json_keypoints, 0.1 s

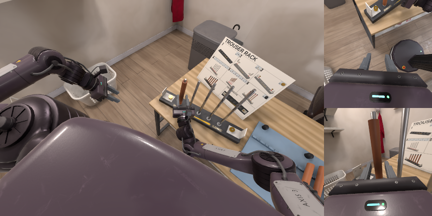R 513 145 121, 87 50 0, 50 -87 0, 38. L 301 415 190, 35 -36 -87, -71 -71 1, 41. Base. Head 31 60. Camera 111 38 698, 43 25 -87, 51 -86 0
{"right": {"points": [408.6, 85.5, 121.3, 498.1, 170.6, 121.3, 527.1, 120.2, 121.4]}, "left": {"points": [258.9, 457.9, 294.2, 279.4, 393.6, 190.4, 322.5, 436.6, 190.1]}, "base": [0.0, 0.0, 0.000], "head": [0.540, 1.048]}

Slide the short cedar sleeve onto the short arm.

{"right": {"points": [381.2, 60.2, 124.7, 471.2, 143.8, 117.2, 498.8, 96.0, 117.3]}, "left": {"points": [258.8, 457.5, 294.4, 279.3, 393.3, 190.5, 322.3, 436.4, 190.2]}, "base": [-0.1, 0.0, 0.000], "head": [0.539, 1.048]}
